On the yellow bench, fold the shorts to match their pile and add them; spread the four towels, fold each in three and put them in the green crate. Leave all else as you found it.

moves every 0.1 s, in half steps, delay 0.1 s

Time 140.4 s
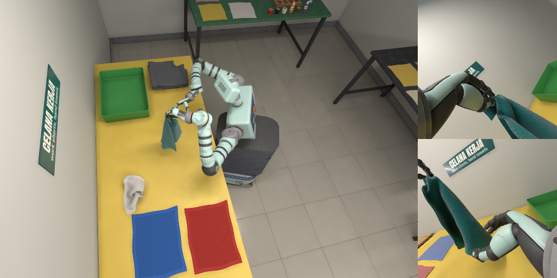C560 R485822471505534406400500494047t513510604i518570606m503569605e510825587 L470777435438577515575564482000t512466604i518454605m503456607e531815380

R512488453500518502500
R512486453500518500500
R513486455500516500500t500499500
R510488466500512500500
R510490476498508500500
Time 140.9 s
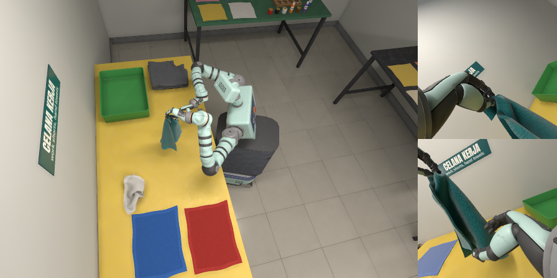C560 R487819458491534407400500510046t512510604i518569606m503568605e508818570 L470777435438577515575564482000t512466604i518454605m503456607e531815380

R506494489498506500500
hold
hold
hold
hold
hold
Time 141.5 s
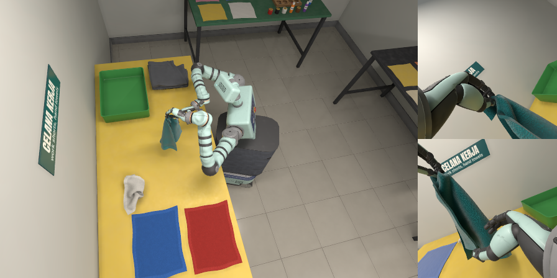C560 R488818455488534407401500513046t513510604i518569606m503568605e508815565 L470777435438577515575564482000t512466604i518454605m503456607e531815381

hold
hold
hold
hold
hold
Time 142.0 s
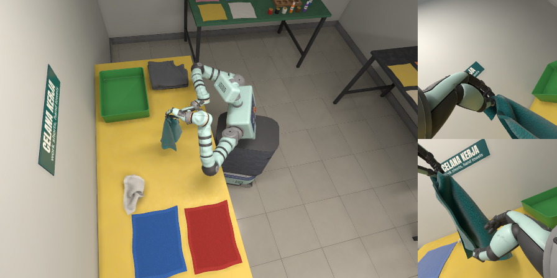C560 R488818455488534407401500513046t513510604i518569606m503568605e508815565 L470777435438577515575564482000t512466604i518454605m503456607e531815380

hold
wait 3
R501500494
R500502486500498500500
R500506478
R499508472500498500500
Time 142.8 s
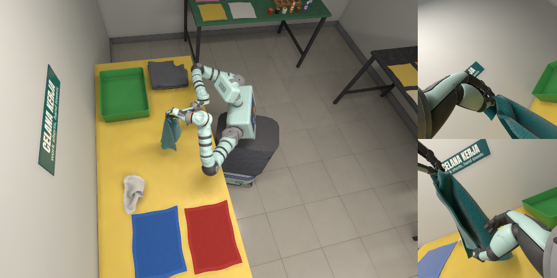C560 R488819454488534407401500513046t513510604i518569606m503568605e507816563 L470777435438577515575564482000t512466604i518454605m503456607e531815380

R499508470500498502500
R499508470500498502500
R499508470500498500500
R499508470500498500500
R498506476500498500500
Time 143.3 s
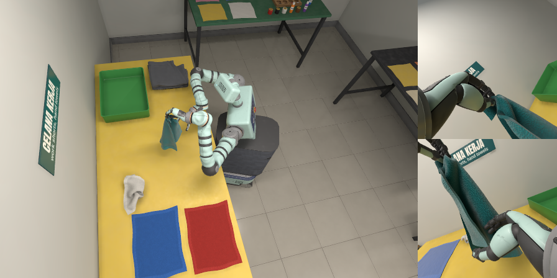C560 R487822445490534407401500511046t513510604i518569606m503568605e507818555 L470777435438577515575564482000t512466604i518454605m503456607e531815381

R499502484500498500500
R503500493
hold
hold
hold
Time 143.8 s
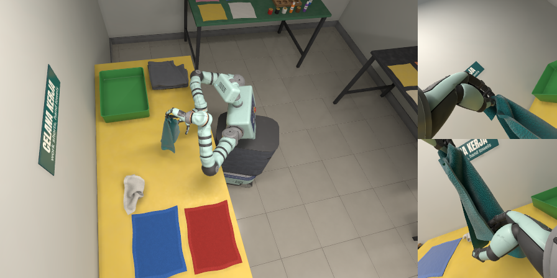C560 R486824440491535407400500509046t513510604i518569606m503568605e507819551 L470777435438577515575564482000t512466604i518454605m503456607e531815381

hold
hold
hold
hold
Rt500502500i500499500m500498500
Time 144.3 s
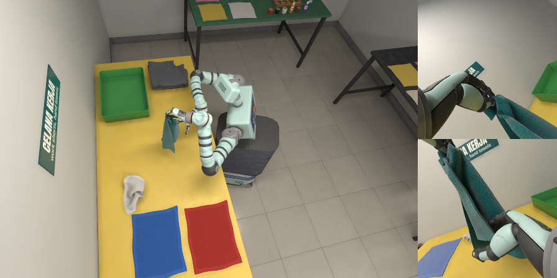C560 R486824440491534407400500509046t513510604i518569606m503568605e507819551 L470777435438577515575564482000t512466604i518454605m503456607e531815381

Rt500505500i500496500m500495500
Rm500495500
Rt500505500i500495500m500495500
R502496502t500504500i500495500m500495500
Rt500504500i500494500m500495500
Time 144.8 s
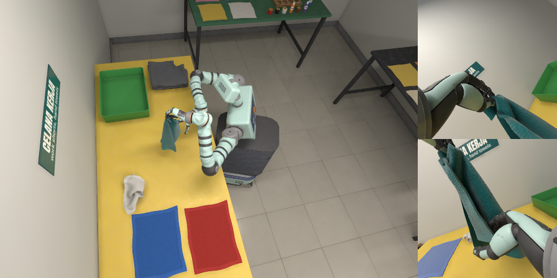C560 R486824440491534407400500509037t513515604i518565606m503563605e507819551 L470777435438577515575564482000t512466604i518454605m503456607e531815381

Rt500504500i500494500m500495500
Rt500504500i500494500m500495500
Rt500504500i500493500m500495500
Rt500504500i500493500m500495500
Rt500504500i500493500m500495500
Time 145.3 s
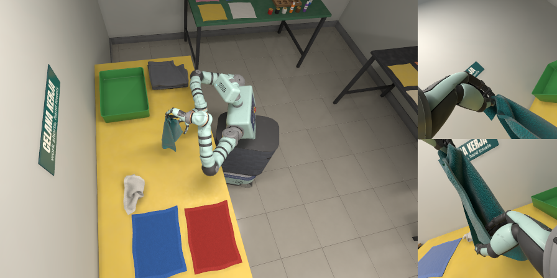C560 R486824440491534407400500509023t513520604i518556606m503556605e507819551 L470777435438577515575564482000t512466604i518454605m503456607e531815381

Rt500504500i500493500m500495500
Rt500504500i500493500m500495500
Rt500504500i500493500m500494500
Rt500505500i500493499m500494500
Rt500505500i500492498m500494500
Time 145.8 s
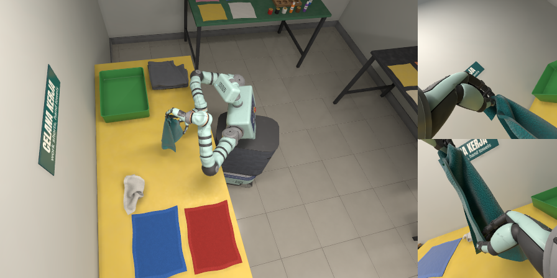C560 R486824440491534407400500509009t513525605i518546606m503548606e507819551 L470777435438577515575564482000t512466604i518454605m503456607e531815381

Rt500505500m500494500
Rt500506500m500494500
Rt500507499m500494499
Rt501517494i498489495m501493496
Rt504533484i496478488m502488492
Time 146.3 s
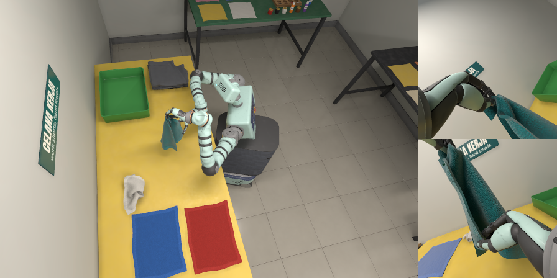C560 R486824440491534407400500509002t513528606i518542606m503542607e507819551 L470777435438577515575564482000t512466604i518454605m503456607e531815381

Rt507544471i496469479m502483488
Rt507544471m502483489
Ri495469479
hold
hold
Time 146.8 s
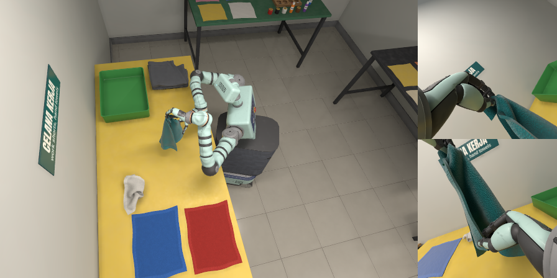C560 R486824440491534407400500509000t513529605i518542605m503541606e507819551 L470777435438577515575564482000t512466604i518454605m503456607e531815381

hold
hold
hold
hold
hold
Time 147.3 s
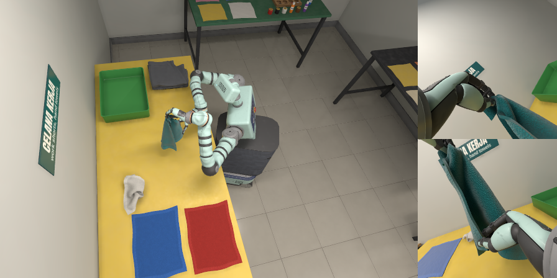C560 R486824440491534407400500509000t513529605i518542605m503541606e507819551 L470777435438577515575564482000t512466604i518454605m503456607e531815381

hold
hold
hold
hold
hold
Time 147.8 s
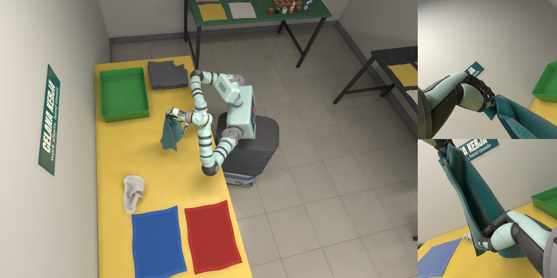C560 R486824440491534407400500509000t513529605i518542605m503541606e507819551 L470777435438577515575564482000t512466604i518454605m503456607e531815381

hold
hold
hold
hold
hold
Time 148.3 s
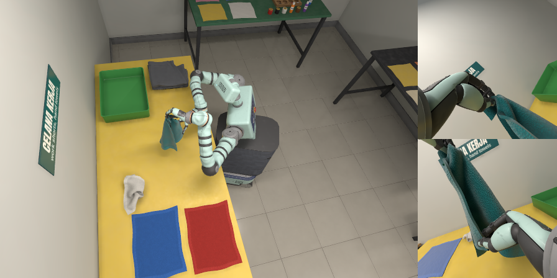C560 R486824440491534407400500509000t513529605i518542605m503541606e507819551 L470777435438577515575564482000t512466604i518454605m503456607e531815381

hold
hold
hold
hold
hold
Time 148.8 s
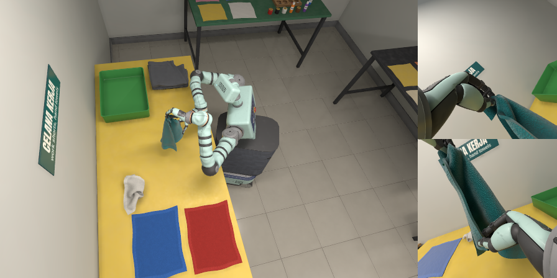C560 R486824440491534407400500509000t513529605i518542605m503541606e507819551 L470777435438577515575564482000t512466604i518454605m503456607e531815381

hold
hold
hold
hold
hold
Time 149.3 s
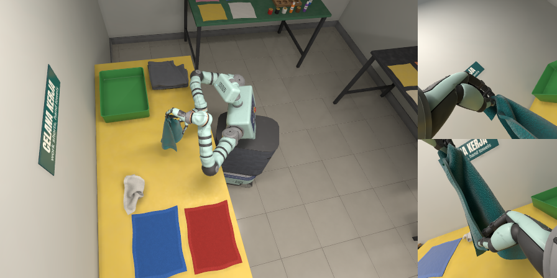C560 R486824440491534407400500509000t513529605i518542605m503541606e507819551 L470777435438577515575564482000t512466604i518454605m503456607e531815381

hold
hold
hold
hold
hold
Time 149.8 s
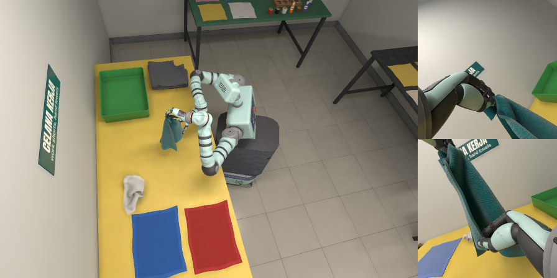C560 R486824440491534407400500509000t513529605i518542605m503541606e507819551 L470777435438577515575564482000t512466604i518454605m503456607e531815381

hold
R503496504
R498496514504500501500 L502496502
R494494525511502502500 L502498500500498500500
R490492538515502506500 L500498498500496500500
R486488551521504507500 L499500496500496498500
R485486555523504506500 L499502496500496498500
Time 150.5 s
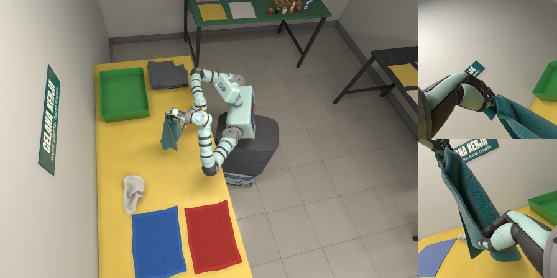C560 R484823445489541409401497510000t513529605i518542605m503541607e507816556 L470777435438577514575564483000t512466604i518454605m503456607e531815380

R487482553523504506500 L499502496500496498500
R486480551525504506500 L499502496500496498500
R486478549525504506500 L497504496500496498500
R488476547525504506500 L498506498500496498500
R491474544525504506500 L498506498500496498500
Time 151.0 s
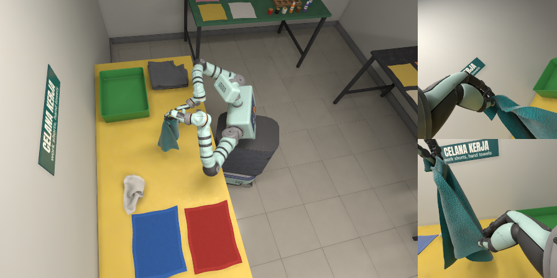C560 R479820460483559421401488512000t513530605i518542605m503542607e512805565 L469779433439578512577562486000t512466604i518454605m503456607e532815380

R492474538526506508500 L500504500498496498500
R493476532526508508500 L500502502498496498500
R496474525525508506500 L500502502500494498500
R496472523525508506500 L500504500499494496500
R497470521525508506500 L500504500499496496500
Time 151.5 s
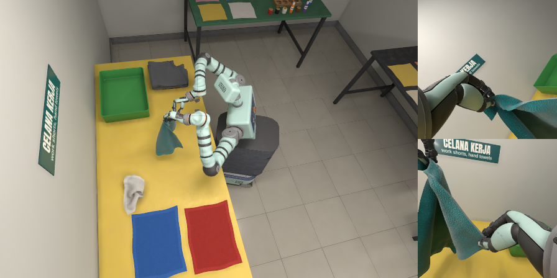C560 R476814470475575439403479514000t513530605i518542605m503542607e518794567 L468781432440580509579561489000t512466604i518454605m503456607e532815380

R497466521525508506500 L498504502499496496500
R499462520525508506500 L500504502499494496500
R499460518525508506500 L500504502500494498500
R499460518525508506500 L500504502500494498500
R499458516525508506500 L500506502499496496500
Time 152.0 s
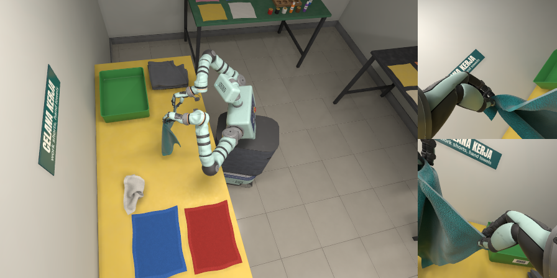C560 R474806476466586461406470515000t513530605i518542605m503542607e526783563 L467784432443582505581558492000t512466604i518454605m503456607e531814381

R499454516525506506500 L498506502499496496500
R499452516523508506500 L498506502499494496500
R500450514523508506500e519484466 L500506502499494496500
R500450512523508506500e513492467 L500506502499496496500
R500460510519506505500e511494472 L501504504500496498500
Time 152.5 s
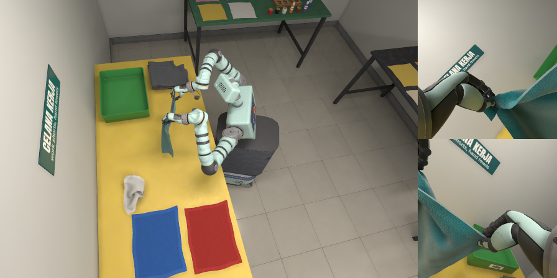C560 R473794481460590485409462513000t513530605i518542605m503542607e534776556 L466786432446584502584554496000t512466604i518454605m503456607e530814381

R501472508515504504500e510494478 L500502502
R503484506
R505492503
R502496502500500502500
R502496502 L503496504
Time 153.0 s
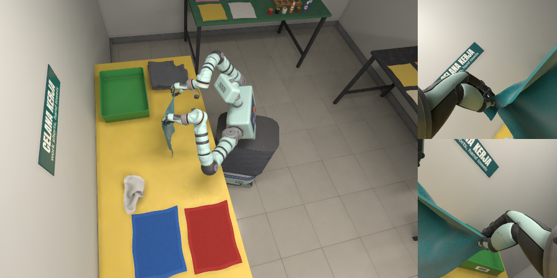C560 R473788483457590497410458512000t513530605i518542605m503542607e536774551 L466788432446584501584554498000t512466604i518454605m503456607e530814381

hold
hold
hold
hold
hold
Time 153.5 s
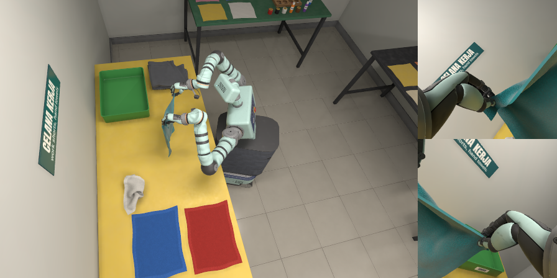C560 R472788483457590497410457511000t513530605i518542605m503542607e537774551 L465788432446584501584554498000t512466604i518454605m503456607e529814381

hold
B500500502
B500499511
B500496527
B500494542
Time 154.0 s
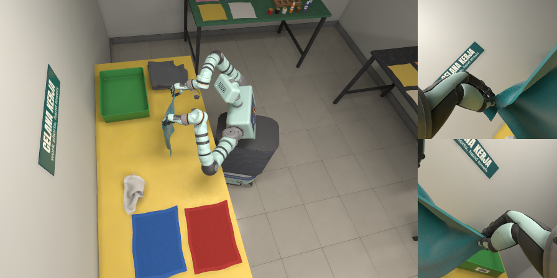C560 R473788481457590496410457510000t513530605i518542605m503542607e536774551 L466788430446584500584554499000t512466604i518454605m503456607e531814380

B501492554
B501491562
B501491566
B501492565
B500492559
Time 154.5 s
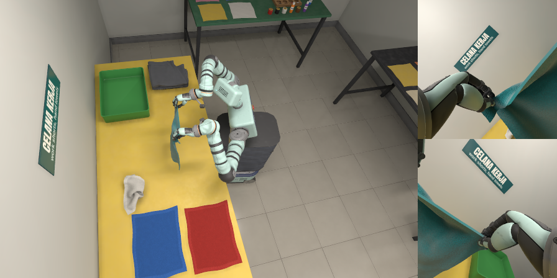C560 R479788457459590487410457491000t513531604i518542605m503542607e526774539 L484788406447584489583554516000t511466604i518454605m503456607e557814371

B500493548
B500495535
L501496506 B500498519
hold
Ri494470480
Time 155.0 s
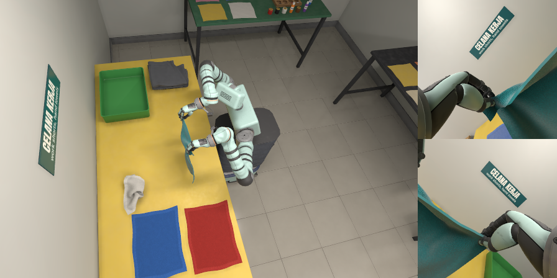C560 R488788440461590481413457477000t513532604i518541605m503540606e521774528 L500788391450584481579554530000t511466604i518455605m503455607e578814368

hold
hold
Rm502483489
hold
hold
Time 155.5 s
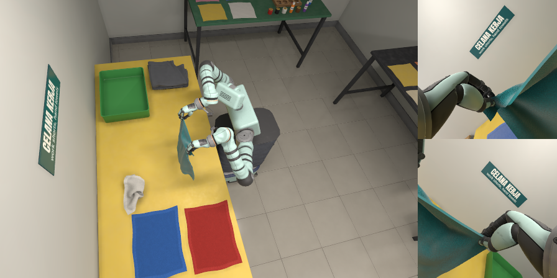C560 R487788440461590481413457477000t513532604i519541605m503540606e521774528 L500788390450584481579554530000t511466604i518455605m503455607e578814368

hold
R501498504 L501498504
R501500504e496498499 Le506496499
Re496490499 Le516488499
Re494484499 L502498502e524482498
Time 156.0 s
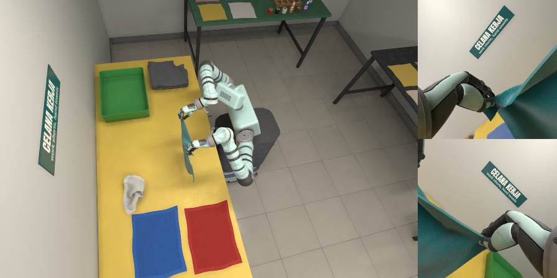C560 R487788440461590481413457477000t513532604i519541605m503540606e521773528 L500788390450584481579554530000t511466604i518455605m503455607e579814368

Re494482499 Le530476499
R500500502e494478499 Le535468500
Re494474499 Le536464500
Re496470501 Le537458502
Re496472499 Le535458502
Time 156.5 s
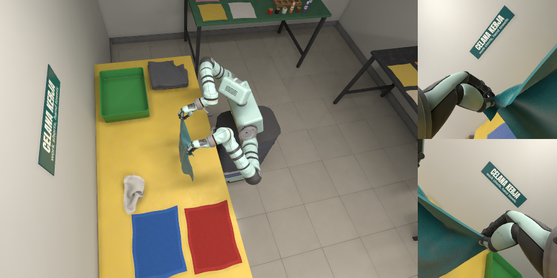C560 R487788440461590481413457477000t513532604i519541605m503540606e520766529 L500788390450584481579554530000t511466604i518455605m503455607e589806368

R503500504e496474499 L501498504e531458503
Re498474498 L501498504e525460502
R500498502e499476496 Le520466501
Re499478496 L503496504e516470501
R503496504e499482496 Le512474500
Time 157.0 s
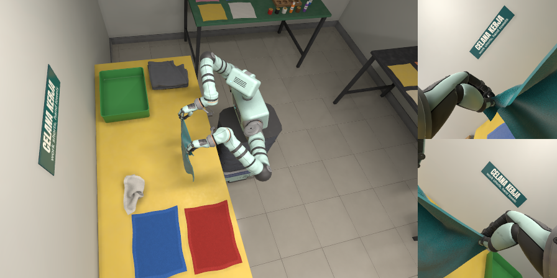C560 R487788440461590481413457477000t513532604i519541605m503540606e520758530 L500788390450584481579554530000t511466604i518455605m503455607e598794369

Re500486498 Le506480501
R503496504e500492498 L503494504e502488500
R501494504e499496496 Le500494500
hold
hold
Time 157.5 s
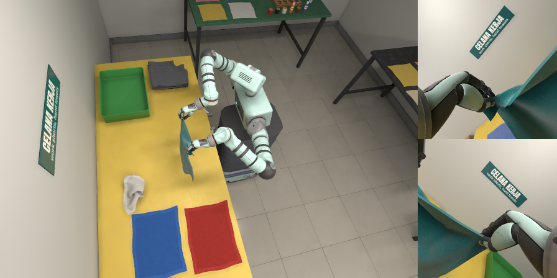C560 R487788440461590481413457477000t513532604i519541605m503540606e521754530 L500788391450584481579554530000t511466604i518455605m503455607e601788369

hold
hold
hold
hold
hold
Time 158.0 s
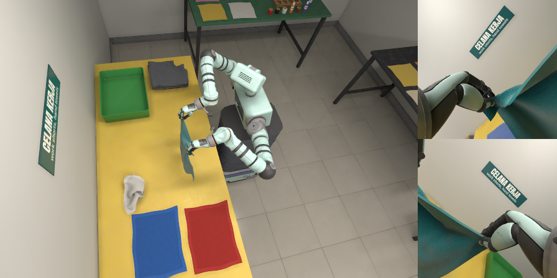C560 R487788440461590481413457477000t513532604i519541605m503540606e521754530 L500788390450584481579554530000t511466604i518455605m503455607e601788369

hold
hold
hold
hold
hold
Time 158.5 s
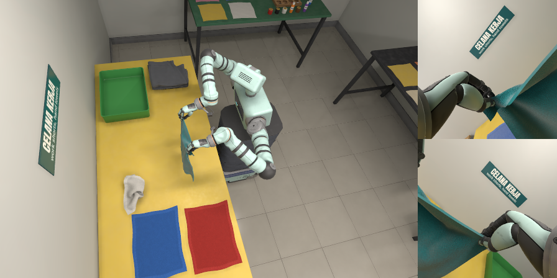C560 R487788440461590481413457477000t513532604i519541605m503540606e521754530 L500788390450584481579554530000t511466604i518455605m503455607e601788369

hold
hold
hold
hold
hold
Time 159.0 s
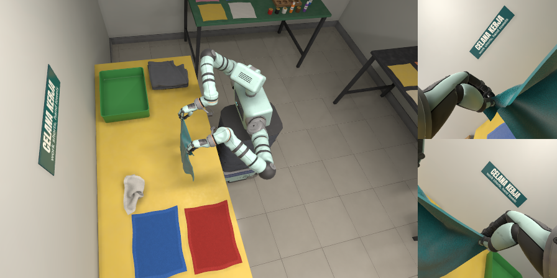C560 R487788440461590481413457477000t513532604i519541605m503540606e521754530 L500788390450584481579554530000t511466604i518455605m503455607e601788369

hold
hold
R488498510 L488498510
R471498519500500502500 L471498519
R452500530 L452498530
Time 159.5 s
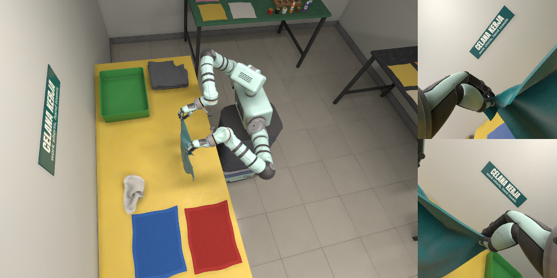C560 R486788441461590481413457477000t513532604i519541605m503540606e520754530 L499788391450584481579554530000t511466604i518455605m503455607e598789369

R441500536501502504500 L439498537500502500500
R438500539 L436500541
R438500539501502504500 L438500541
R438500539501502506500 L440498541
R440498539 L440498539500502502500
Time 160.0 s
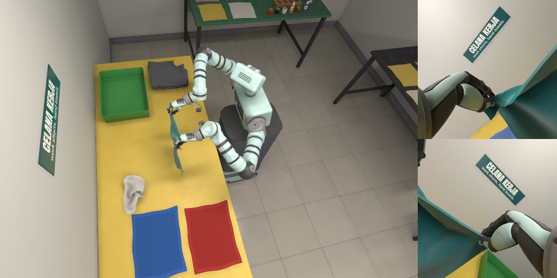C560 R470789449459589482413455477000t513532604i519541605m503540606e514757538 L482789400451585482580553529000t511466604i518455605m503455607e574797372

R438500539501500504500 L438500539
R438500539501502504500 L438500539
R438502539501502504500 L438500541498502500500
R438500539501502506500 L438500539
R438500539 L438498539500502502500
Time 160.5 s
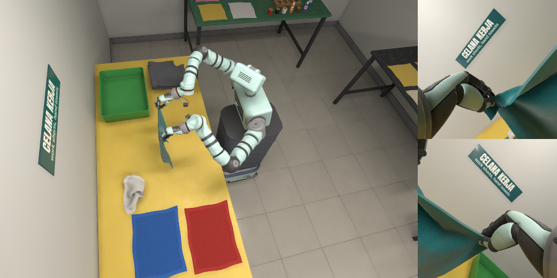C560 R451790459455588484415453478000t513532604i519541605m503540606e509762545 L464790410451585482580553528000t511466604i518455605m503455607e555800381

R438500539501500504500 L438500539
R438498539501500504500 L440500539
R438500539499502504500 L440500539500502502500
R437500537499502506500 L438500539
R439500537 L437500537
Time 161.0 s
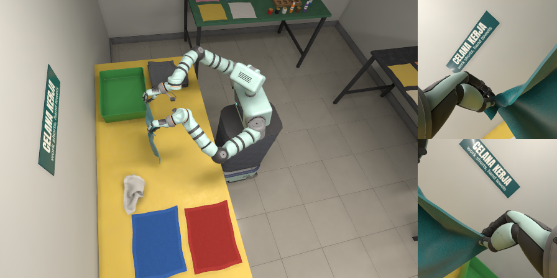C560 R433791469452587485416450478000t513532604i519541605m503540606e505768550 L446791420450585483581553527000t511466604i518455605m503455607e541800395

R440500539501502504500 L439498537
R441500536501502506500 L441500536500502502500
R452500528 L452498528
R467498522 L467496520
R486496511500500502500 L485496509
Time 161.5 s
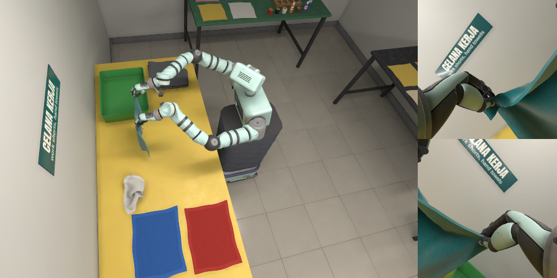C560 R415792479449585486418447479000t513532604i519541605m503540606e502774550 L428792430450585484581553526000t511466604i518455605m503455607e531797412

hold
hold
hold
hold
hold
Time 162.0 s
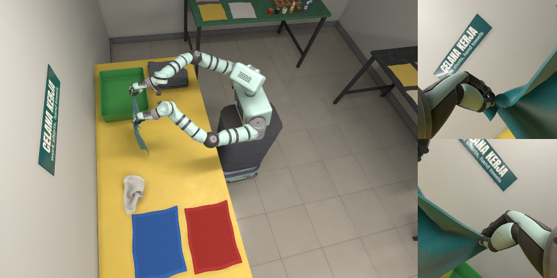C560 R413792480449585486418447478000t513532604i519541605m503540606e501775550 L426792431449585484581553526000t511466604i518455605m503455607e530796414

hold
hold
hold
R506496499 L504498499
L504498499
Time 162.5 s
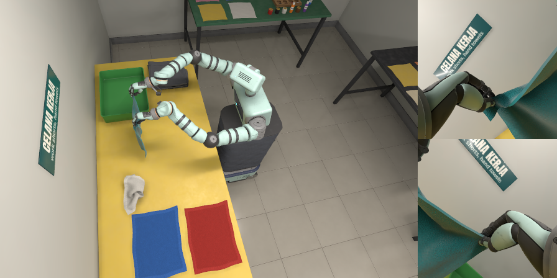C560 R413792480449585486418447478000t513532604i519541605m503540606e501775550 L426792431449585484581553526000t511466604i518455605m503455607e530796414

hold
hold
R504498501
R507506503 L508506501
R513518504 L514516502
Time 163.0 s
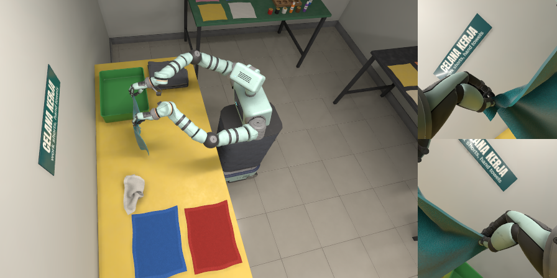C560 R413792480449585486418447478000t513532604i519541605m503540606e501775550 L426792430449585484581553526000t511466604i518455605m503455607e530796414

R521530507 L523528504
R526536508 L529536505500500498500e510524474
R530538507502502498500 L532538507
R532536507501502496500 L532536509500500498500
R532536509501502496500 L532536509
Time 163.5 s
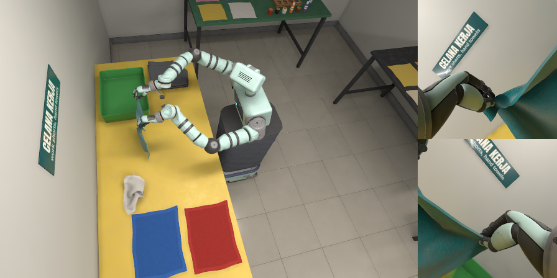C560 R418801481449585487418447479000t513532604i519541605m503540606e501775555 L431801432450585484581553526000t511466604i518455605m503455607e532803407

R534536508501504496500i494470480 L534536507501500496500
R534536508501504494500 L534536508
R534534508 L534534508
R536534510501502496500e496512515 L536534508502500498500
R536534510501502496500 L536534508501500496500
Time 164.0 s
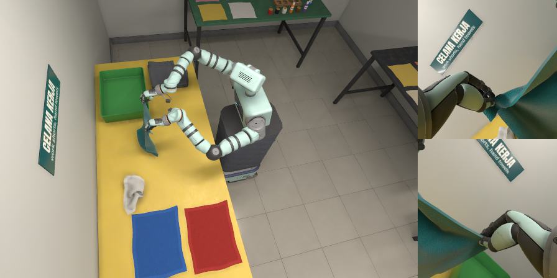C560 R427812483452587489415451480000t513532604i518541605m503540606e501776560 L440812434451586484582551526000t511466604i518455605m503455607e535810401

R536534508503502493500 L536534508
R534534508503502491500 L536532508501500496500
R534532508501502494500 L536532508501498496500e508514488
R536532508501502494500 L534534510501498496500
R536534510501502494500 L536532510501500494500
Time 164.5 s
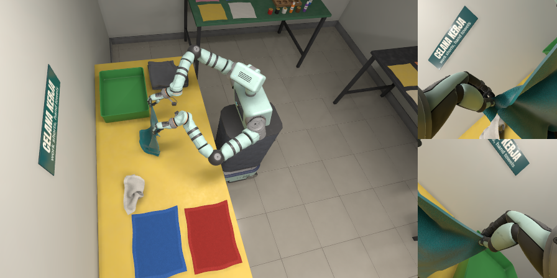C560 R436822486457590491412456481000t513532604i518541605m503540606e501777564 L450822436454587485583549527000t511466604i518455605m503455607e539816397

R536532510501502494500 L536530508
R536532510501500494500 L536532508501498496500
R536532510501500494500 L538532510
R536532508501502494500 L536532510501500496500
R536532508501502496500 L536532510
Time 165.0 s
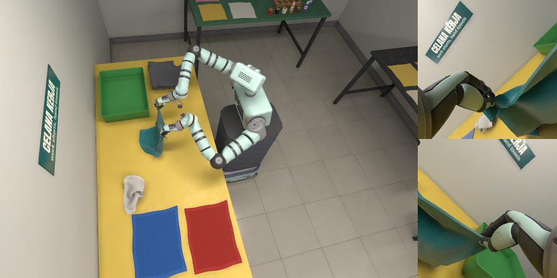C560 R446832489462592492410461482000t513532604i518541605m503540606e500779567 L459832439457589485585545528000t511466604i518455604m503455607e542823394

R536532510501502496500 L538532508501498496500
R536530510501502494500 L536530508
R530524507 L530524509
R521516505502500498500 L521516507500500498500
R512508502502500498500 L511506502
